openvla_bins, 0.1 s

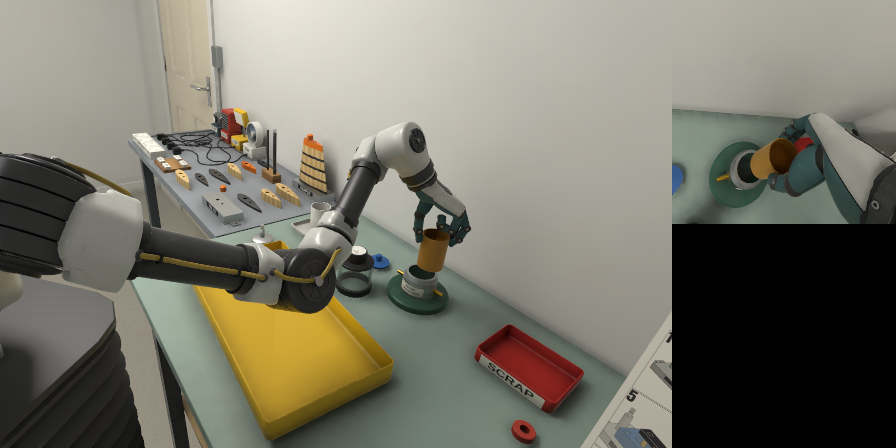R 208 28 818, -8 88 47, 100 6 5, 50, tips 15 14 125, 23 79 126, 6 79 125, -10 41 60, -21 40 54. Base. Camera 552, 8 -88 -47

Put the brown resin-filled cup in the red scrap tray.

140 131 114 128 132 130 94 128 128 128 128 128 128 128 128 128 128 128 128 128 128 128 128 128 128
